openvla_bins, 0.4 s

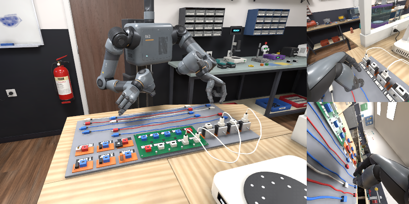R -154 44 819, -63 77 11, -2 13 -99, 0, tips 17 37 124, 24 56 125, 6 44 75, -13 40 67. L 291 -7 809, -3 100 -6, -100 -3 -6, 11, tips 16 -27 123, 25 -65 124, 6 -44 75, -13 -40 67. Base. Camera 444, -1 -91 -41

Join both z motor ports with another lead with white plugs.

121 134 135 130 121 136 0 128 128 128 128 128 128 128 128 128 128 128 128 134 120 147 156 176 127 28 128 128 128 128 128 128 128 128 128 128 128 128 128 128 128
